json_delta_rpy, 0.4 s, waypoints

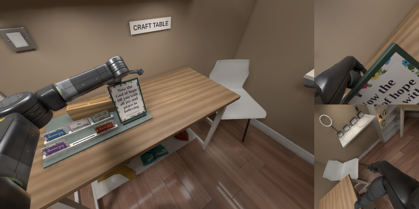R 430 -316 351, 84 25 -47, 4 -91 -42, 96, tips 15 -12 123, 21 106 124, 4 106 125, -13 107 122, -28 104 102. L 607 370 144, -3 27 -96, -79 -60 -14, 0, tips 15 -39 124, 16 -54 126, 6 -45 63, -10 -43 56, -22 -41 51. Base. Camera 120 19 537, 72 18 -67, 22 -98 -2

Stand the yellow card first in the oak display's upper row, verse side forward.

{"right": {"position": {"x": -0.2, "y": -0.2, "z": 0.1}}, "left": {"position": {"x": -0.2, "y": 0.4, "z": 13.3}, "rotation": {"roll": 0.1, "pitch": -0.1, "yaw": 0.0}, "grip": 0.14, "thumb": {"thumb_x": -0.1, "thumb_y": 13.7, "thumb_z": -0.5}, "index": {"index_x": -1.1, "index_y": -9.6, "index_z": 0.0}, "middle": {"middle_x": 0.0, "middle_y": 1.2, "middle_z": 6.5}, "ring": {"ring_x": 0.0, "ring_y": 2.0, "ring_z": 6.0}, "little": {"little_x": 0.5, "little_y": 1.5, "little_z": 4.7}}, "base": {"forward": -0.1, "left": -0.1, "turn_left": 0.0}}
